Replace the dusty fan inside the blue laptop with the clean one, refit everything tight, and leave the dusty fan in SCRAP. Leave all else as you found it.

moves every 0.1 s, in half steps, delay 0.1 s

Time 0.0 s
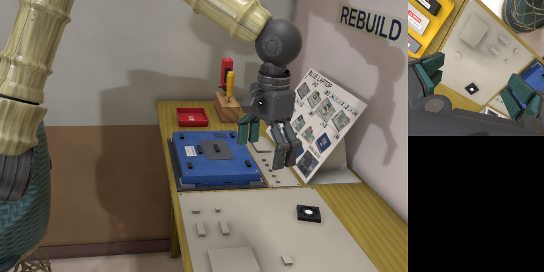C524 R538598438500600500452500588112e435494482

hold
R500496500
R500488500e500488500
R498478500e500476500
R498468500e500466500
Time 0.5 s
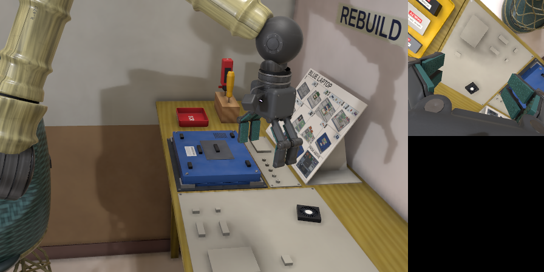C524 R538595437500600500452500588112e435491482

R498458500e500462500
R500450500e498458499
R500450500e496458499
R500456500e498460500
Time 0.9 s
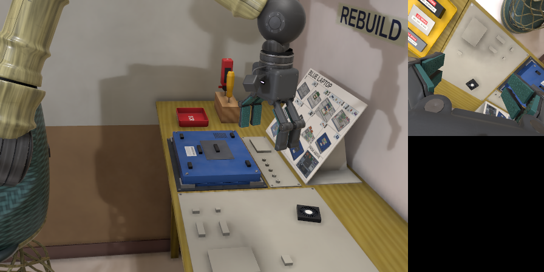C524 R538583437501600500452500588112e434482481

R500462500e500462500
R500462500e500462500
R498464500e500462500
R499460502e500460500
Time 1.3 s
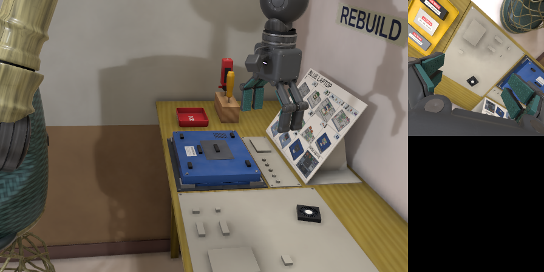C524 R538576437500600500452500588112e434473481

R500462502e500460500
R500462500e500462500
R500462500e500462500
R498460500e500460500
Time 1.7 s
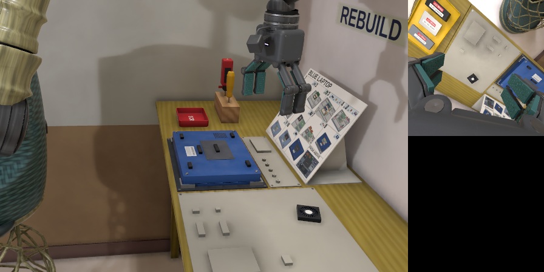C524 R538567437500600500452500588112e434465481

R498460500e500458500
R500458500e500460500
R500460500e500462500
R500464500e500462502
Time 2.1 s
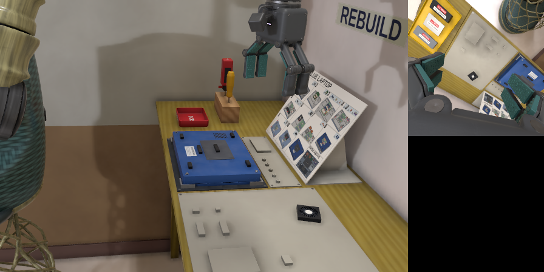C524 R538558437500600500452500588112e434456481

R498462500e500460500
R498460500e500460500
R500462500e502460500
R500472502e506462501
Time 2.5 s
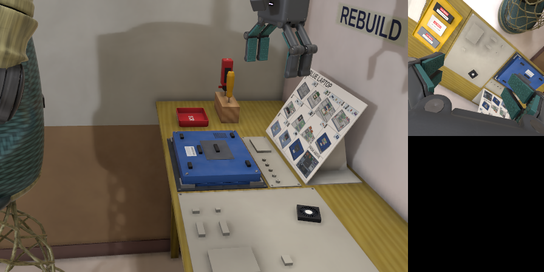C524 R538550437500600500452500588112e434447481

R500482502e504472501
hold
hold
hold
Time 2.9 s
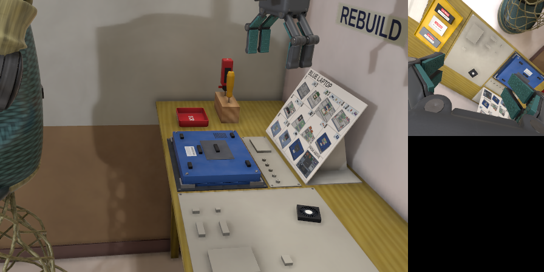C524 R538548438500600500452500588112e435444482

hold
hold
B500500501
B500500510
B500500527
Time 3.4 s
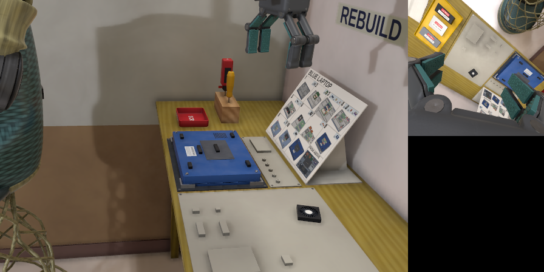C524 R538548438500600500452500588112e435443482

R499498504 B500500544
R500498508 B500500555
B500500560
B500500558
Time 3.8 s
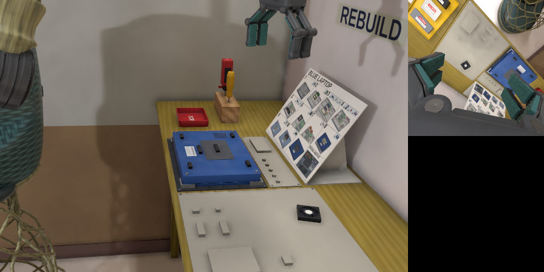C524 R542548465500600500440500580112e433444495

B500500549
B500500535
B500500517
R499500496
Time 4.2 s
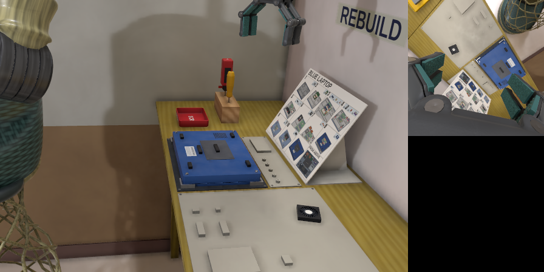C524 R541548489500600500430500571112e430444503

R501500494
hold
hold
hold
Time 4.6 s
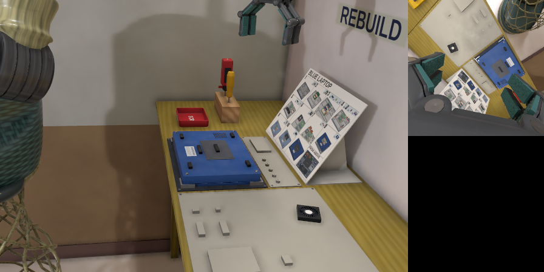C524 R541548488500600500430500571112e430443502

hold
hold
R494516512500494500460
R489536525500488500460
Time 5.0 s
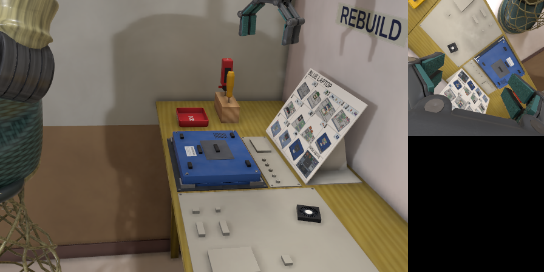C524 R541548489500600500430500571112e430444502

R485558540500482500460
R481576550500476500460e511510514
R478584556500472500477e517512519
R479586558500472500500e520512516
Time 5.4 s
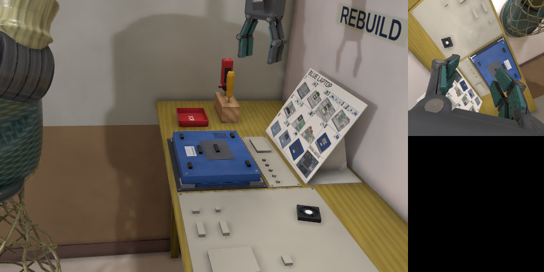C524 R538562498500600500419500559064e433446505

R477586559500472500500e526512513
R477586559502472500500e527514512
R477586559502472500500e532516515
R477586559502472500500e537518516
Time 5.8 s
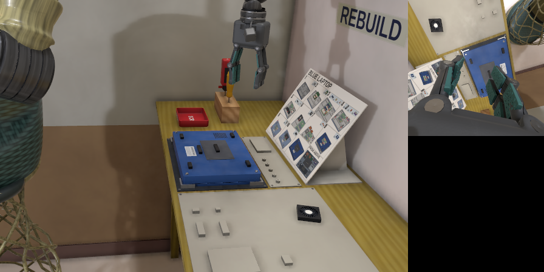C524 R533582511500600500408500540056e439449509

R477588559502472500500e541522517
R478588556502472500500e543526519
R478586556500472500500
R477586559500472500500
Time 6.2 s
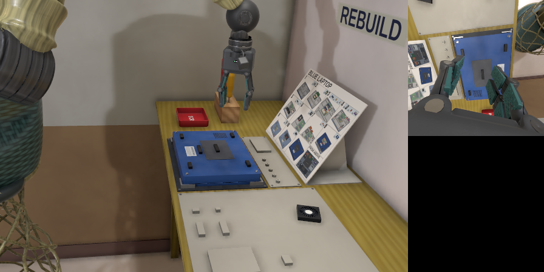C524 R528602524500600500402500519056e449455515

R478582556502472500500
R479576552502474500500
R482568545502478500500e535536525
R485560540502480500500
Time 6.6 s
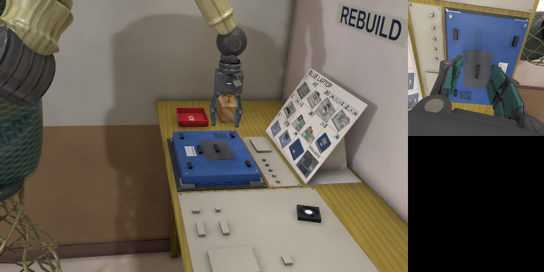C524 R523620536500600500400500499056e458464521

R487548534502484500500
R489538525500488500500
R490530519500490500500
R495520513502494500500
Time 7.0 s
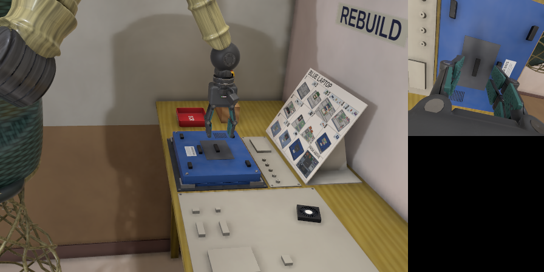C524 R520631543500600500401500487056e462469525

R497510507502496500500
R499502502
R500498500500500500500
hold
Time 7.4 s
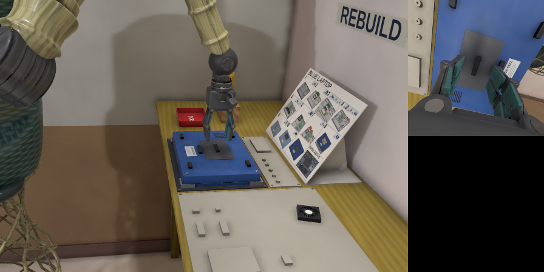C524 R520633544500600500401500484056e463470525

R500502500500500500472
R498514500
R498526500
R500530500500502500500
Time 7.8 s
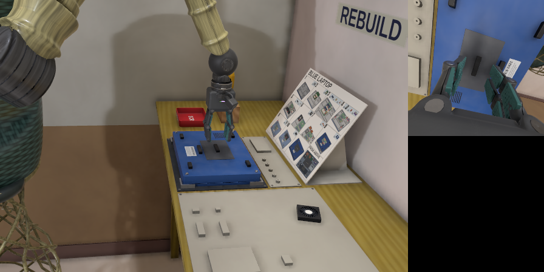C524 R520635544500600500401500485028e465472525

R500530500
R498526500
R498522500e509516512
R500512500
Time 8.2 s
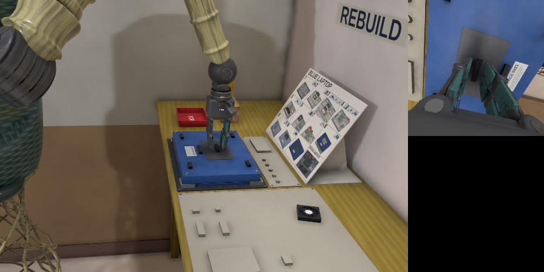C524 R520641544500600500401500485028e469476527

hold
hold
R498500499500500500472
hold
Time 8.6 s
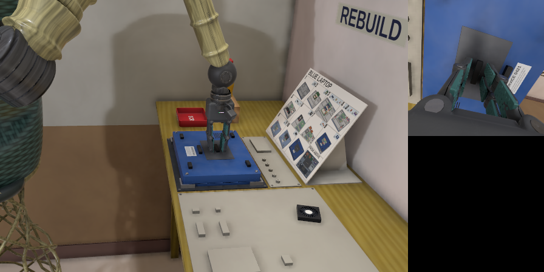C524 R520642544500600500401500485028e469476527

hold
hold
hold
hold
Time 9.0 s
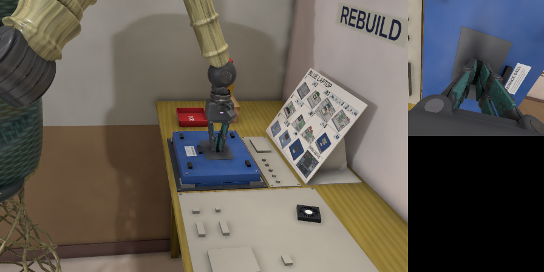C524 R520642544500600500401500485011e469476527

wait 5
R499498502
hold
hold
R500492502
R502486501
R504484501
R504486501
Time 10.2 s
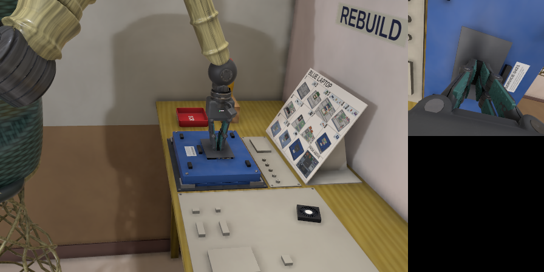C524 R520640545500600500401500485011e468475527

R502490500
hold
hold
hold
R507486504
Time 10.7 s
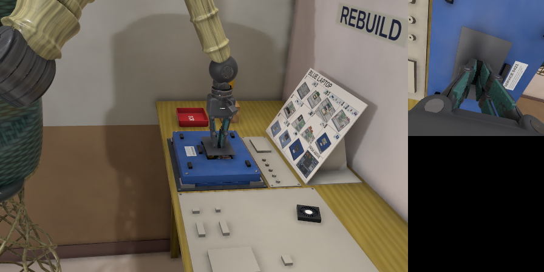C524 R520639545500600500401500485011e467474527

R520474508
R545476518
R570484529
R586490533e522530515
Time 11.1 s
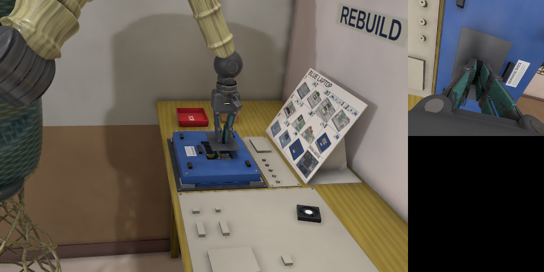C524 R528634547500600500401500485011e468475527

R592490534e526536516
R591486536
R587490539
R573510549
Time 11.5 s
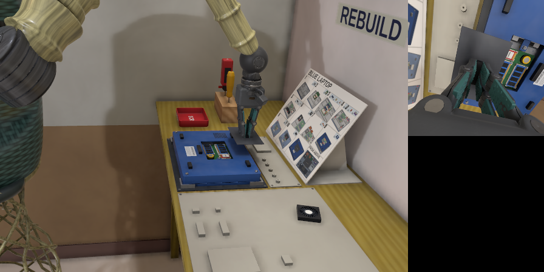C524 R548632555499600500401499485011e475484530

R558530563
R536544568e517568539
R514552562501502498500
R503550540
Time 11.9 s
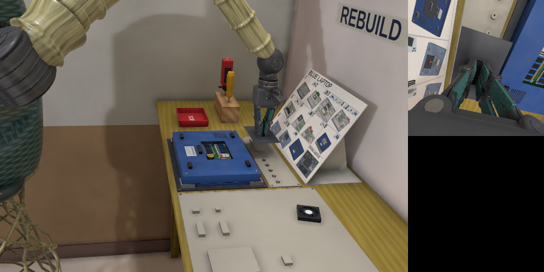C524 R559639569499600500401499485011e480498538

R500540516
R499528502
R498520499500500500500
R498510500
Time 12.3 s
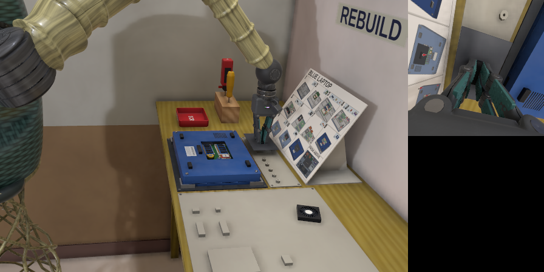C524 R559647572500600500401500486011e482503539

hold
hold
R498500500500500500517
hold
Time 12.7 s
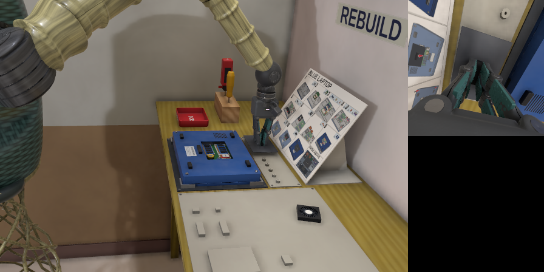C524 R559648572500600500401500486011e482503539

R498498500
hold
R500496500
R500478500
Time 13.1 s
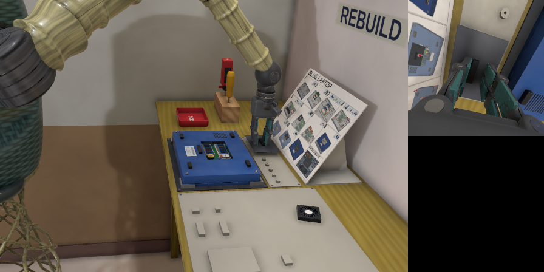C524 R559648572500600500401500486028e482503539

R499460504500498500540
R494454520500490500540
R493456539500480500540e481484506
R493452557500472500531e478488511
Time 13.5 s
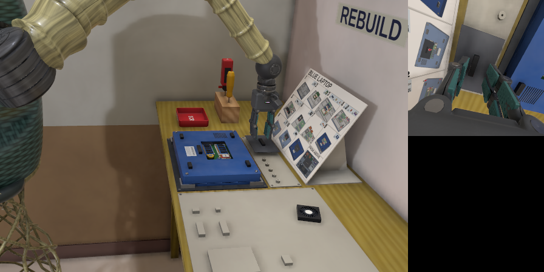C524 R558640575500600500402500481062e479498539

R490446570500466500500
R486444573500464500500
R489442575500464500500
R489444575500464500500
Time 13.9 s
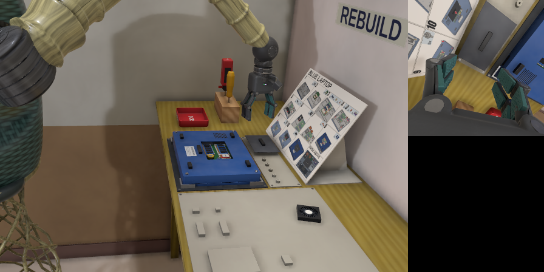C524 R556628591500600500410500456080e475496541

R490446572500464500500
R488444573500464500500
R488442573500464500500e492508510
R489444575502464500500e494512512
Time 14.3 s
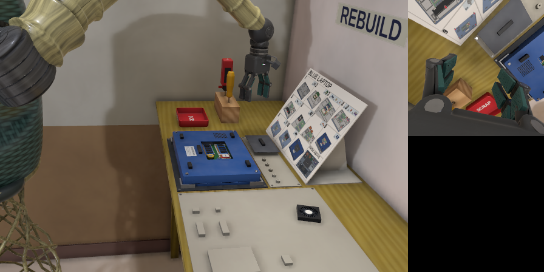C524 R554615607500600500426500433080e473497542

R489446576502464500500e498514511
R489444575500464500500e503518512
R488446573500464502500e505524511
R488446573500464502500
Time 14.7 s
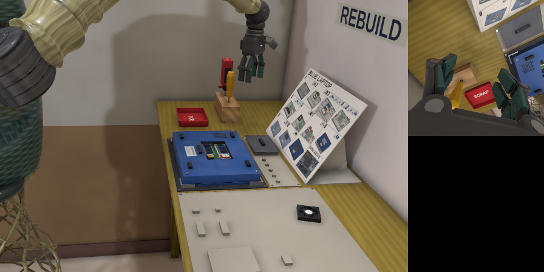C524 R551603624500600500448500415080e473501545

R488446573502464500500
R488456562502464500500
R486466555500464500500
R473478562500464500500
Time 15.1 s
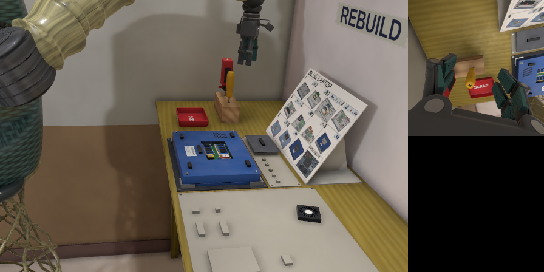C524 R548592639500600500474500403080e474509548

R458486574502466500500
R445500574502468500500
R443512563500470500500
R457516545500476500500
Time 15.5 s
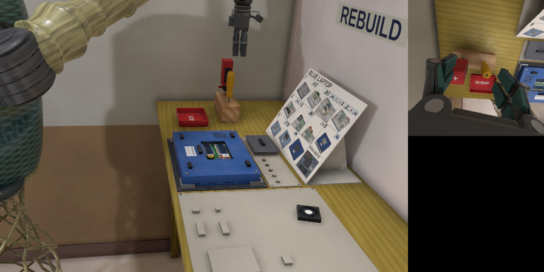C524 R539590654500600500500500400080e472521555

R472512529500484502500
R487504513502492501500
R495500503
R498498499500500500500
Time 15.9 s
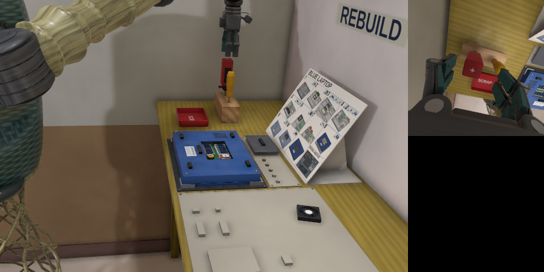C524 R533592660500600500511500401080e471525557

hold
hold
hold
hold
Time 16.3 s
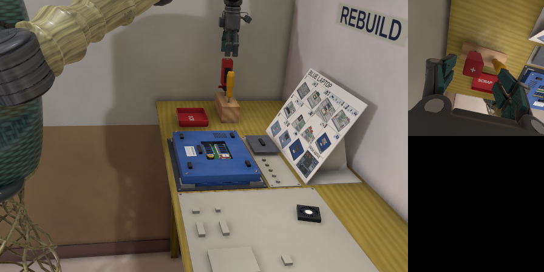C524 R533592660500600500511500401080e471525557

R497514503500498500482
R496532507500498500476
R498550509
R499558506
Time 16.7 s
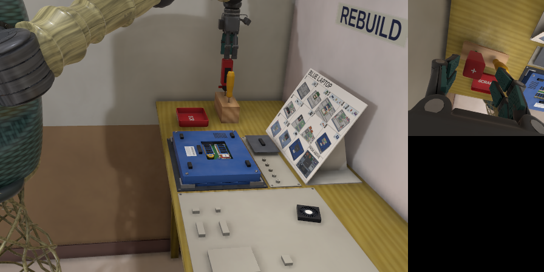C524 R533597661500600500512500401055e471529558

R498560500500498498500
R498554499
R498540500502500500500
R500528500
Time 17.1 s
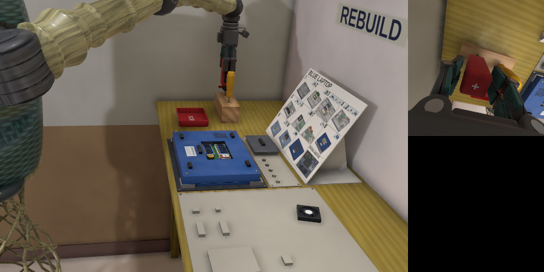C524 R532609661500600500512500401056e471533559

R500514500
hold
hold
R500500500500500500460
